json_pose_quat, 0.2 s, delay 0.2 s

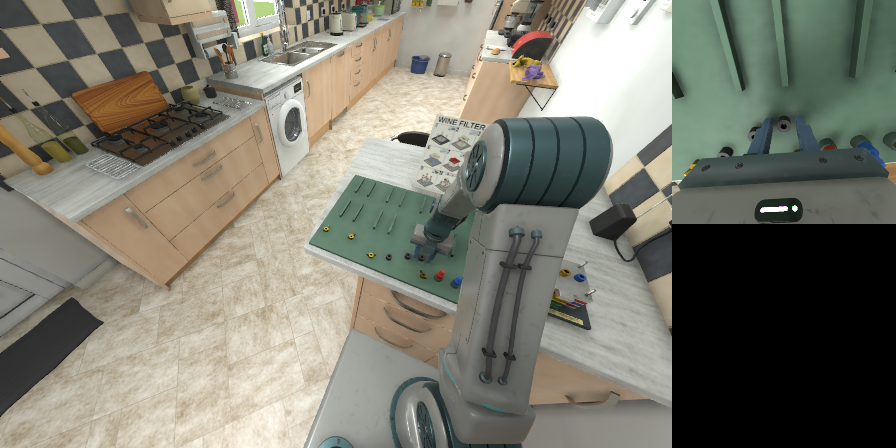R 481 89 27, -1 0 -100, -4 -100 0, 33. Base. Camera -6 183 670, 59 27 -76, 42 -91 0
{"arm": {"position": [0.481, 0.089, 0.027], "rotation": [0.001, 1.000, -0.021, -0.004], "gripper": 0.033}, "base": [0.000, 0.000, 0.000]}

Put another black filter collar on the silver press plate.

{"arm": {"rotation": [0.001, 1.000, -0.016, -0.003], "gripper": 0.005}}
